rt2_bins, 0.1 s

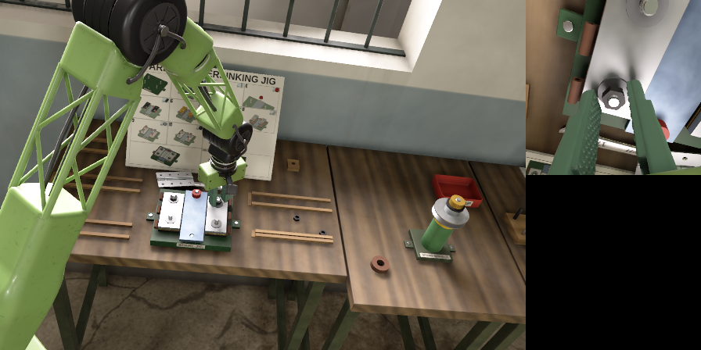R 696 60 45, 0 0 -100, -97 24 0, 25. Base. Camera 17 -529 1003, 60 42 -68, 67 -73 15

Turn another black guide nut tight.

0 128 128 128 128 128 160 194 128 128 128
